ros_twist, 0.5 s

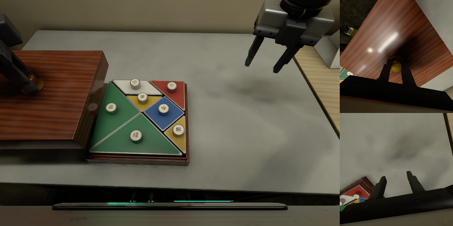R 410 -224 1000, 0 1 -100, -34 -94 -1, 56. L 332 286 1022, 0 1 -100, 85 53 1, 27. Base. Head 0 58. Camera 109 0 1258, 53 0 -85, 0 -100 0

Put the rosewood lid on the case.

right_twist: {linear: {x: 0.000, y: -0.008, z: 0.000}, angular: {x: 0.00, y: 0.00, z: 0.00}}
right_gripper: {position: 0.056}
left_twist: {linear: {x: -0.008, y: -0.253, z: -0.002}, angular: {x: -0.01, y: 0.00, z: -0.04}}
left_gripper: {position: 0.000}
cmd_vel: {linear: {x: 0.000, y: 0.000}, angular: {z: 0.000}}
head: {pan: 0.00, tilt: 0.00}
